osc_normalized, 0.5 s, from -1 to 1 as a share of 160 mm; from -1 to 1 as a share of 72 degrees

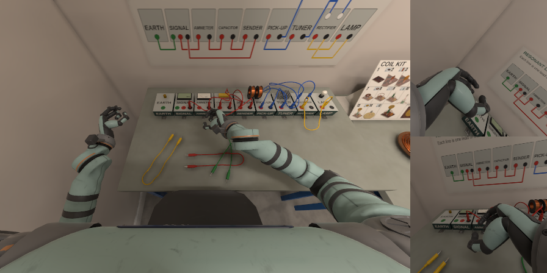R 432 3 140, 23 76 -61, 97 -23 9, 11, tips 14 23 91, 14 56 91, 5 37 63. L 434 291 199, 76 -65 0, -65 -76 0, 11, tips 15 -23 90, 14 -57 91, 5 -37 62. Base. Head 0 55. Camera 105 1 577, 50 0 -86, 0 -100 0

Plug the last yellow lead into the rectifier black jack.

[-0.043, 0.168, -0.039, -0.160, -0.068, 0.225, 0.72, 0.000, 0.000, 0.000, 0.000, 0.000, 0.000, 0.000, 0.000, 0.000, 0.000, 0.000, 0.000, 0.000, 0.000, 0.000, 0.71, 0.000, 0.000, 0.000, 0.000, 0.000, 0.000, 0.000, 0.000, 0.000, 0.000, 0.000, 0.000, 0.000, 0.000]
